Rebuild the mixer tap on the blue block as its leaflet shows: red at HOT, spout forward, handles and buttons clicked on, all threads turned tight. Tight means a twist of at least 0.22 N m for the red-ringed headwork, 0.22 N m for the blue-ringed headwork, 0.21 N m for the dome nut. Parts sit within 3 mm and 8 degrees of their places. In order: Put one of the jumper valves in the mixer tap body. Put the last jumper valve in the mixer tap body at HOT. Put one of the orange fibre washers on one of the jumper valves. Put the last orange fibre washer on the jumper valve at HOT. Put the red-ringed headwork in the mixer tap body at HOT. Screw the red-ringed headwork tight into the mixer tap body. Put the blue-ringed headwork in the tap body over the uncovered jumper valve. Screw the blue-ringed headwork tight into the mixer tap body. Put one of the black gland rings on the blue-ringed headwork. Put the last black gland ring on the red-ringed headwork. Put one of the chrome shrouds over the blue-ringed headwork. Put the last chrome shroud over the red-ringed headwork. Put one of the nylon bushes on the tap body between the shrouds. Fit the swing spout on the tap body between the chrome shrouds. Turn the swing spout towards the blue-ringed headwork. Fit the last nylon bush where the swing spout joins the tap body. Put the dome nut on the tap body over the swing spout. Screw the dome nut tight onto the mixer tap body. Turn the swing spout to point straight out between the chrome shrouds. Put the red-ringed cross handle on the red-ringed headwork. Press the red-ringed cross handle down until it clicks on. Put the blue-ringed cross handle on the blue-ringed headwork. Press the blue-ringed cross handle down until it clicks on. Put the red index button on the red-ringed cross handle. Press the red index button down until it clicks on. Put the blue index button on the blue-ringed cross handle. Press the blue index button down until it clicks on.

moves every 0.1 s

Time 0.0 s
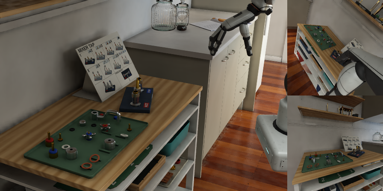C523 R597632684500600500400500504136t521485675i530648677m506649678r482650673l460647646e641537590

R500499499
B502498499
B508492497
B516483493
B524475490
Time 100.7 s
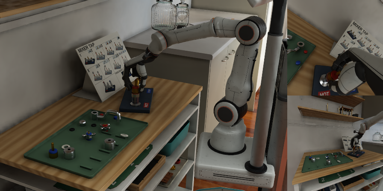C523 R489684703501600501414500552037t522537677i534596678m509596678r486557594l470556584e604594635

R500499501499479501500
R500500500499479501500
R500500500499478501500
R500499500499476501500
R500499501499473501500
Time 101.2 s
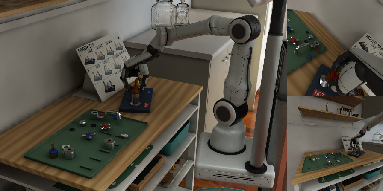C523 R489684703500600501401500511037t522537677i534596678m509596678r486557594l470556584e599594637

R500500501499470500500
R499500500499467500500
R499500500499464500500
R500500500499460500500
R500500500498457499500
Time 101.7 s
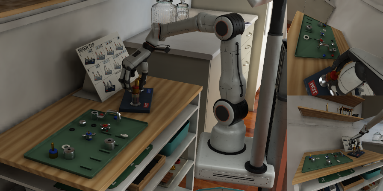C523 R489684702499600502416500445037t522537677i534596678m509596678r486557594l470556584e586595650

R500500500498455499500
R500500500498456499500
R500500499499459498500
R500500499499463498500
R500500499499471498500
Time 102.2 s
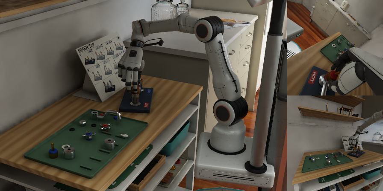C523 R489684702499600501478501402037t522537677i534596678m509596678r486557594l470556584e569601666

R500500500499485498500
R501500500
hold
hold
Rt500507499i500495500m500496500
hold
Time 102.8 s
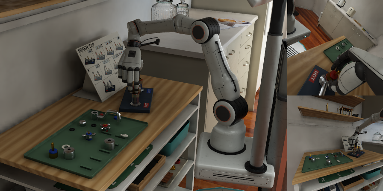C523 R489684702500600501485501401035t522538677i534595678m509595678r486557594l470556584e565603668

Ri500495500m500495500
R501499499500501500500t500499500i500495500m500495500
R501499499500503500500t500499500i500499500
R501499499500507500500m500495500
R501500500500518500500m500495500
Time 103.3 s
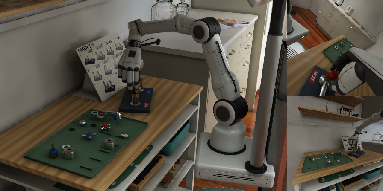C523 R489684702501600501480501402029t521538677i534590678m509588678r486557594l470556584e566603667

R501500500500530500500m500495500
R502499500500538501500t500505499i499498499m500499499
R502498500501542501500t501512498i499495499m500497498r500500497l500500498
R503499500501544501500t502518496i499492498m500494497r500500496l501500496
R503499500501545502500t503518496i499492498m500492497r500500496l501501496
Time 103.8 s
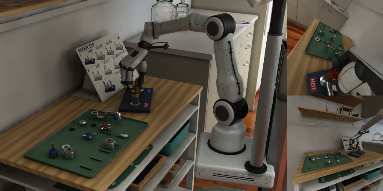C523 R489685703502600500422501438026t520540677i534589678m509587678r486557591l470556582e581596656

R503498499502543502500t504518496i499491498m500491497r500500496l501501496
R502499499502540501500r500500496l501501497
R502499499501536501500m499490496r500501496l501501497
R502499499501532501500r500501496l500501497
R502499498502528500500
